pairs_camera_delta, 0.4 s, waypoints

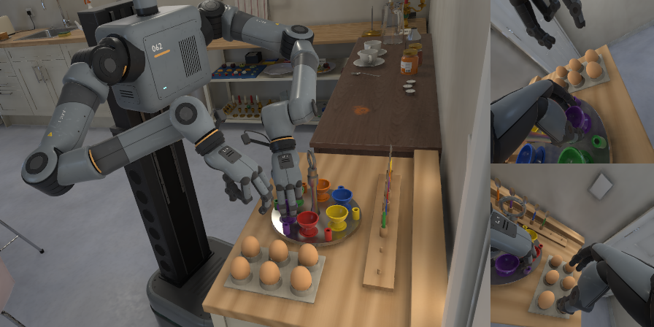R 7 78 843, 15 86 50, 81 19 -56, 67, tips 16 5 123, 27 88 124, 6 89 125, -13 40 66. L 102 105 986, 15 85 51, -8 -50 86, 45, tips 16 -16 124, 26 -76 125, 6 -78 125, -14 -43 56. Base. Camera 655, -14 -85 -50

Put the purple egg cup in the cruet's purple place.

R: position x=+0 y=+0 z=+0 rotation rx=+0.0 ry=+0.0 rz=+0.1 grip=-1 thumb thumb_x=+0 thumb_y=+0 thumb_z=+0 index index_x=+0 index_y=+0 index_z=+0 middle middle_x=+0 middle_y=+0 middle_z=+0 ring ring_x=+0 ring_y=+0 ring_z=-1 | L: position x=-6 y=+1 z=-1 grip=+6 thumb thumb_x=+0 thumb_y=+3 thumb_z=+0 index index_x=+0 index_y=-3 index_z=+0 middle middle_x=+0 middle_y=-4 middle_z=+0 ring ring_x=+0 ring_y=+0 ring_z=+0 | base forward=+0 left=+0 turn_left=+0.0
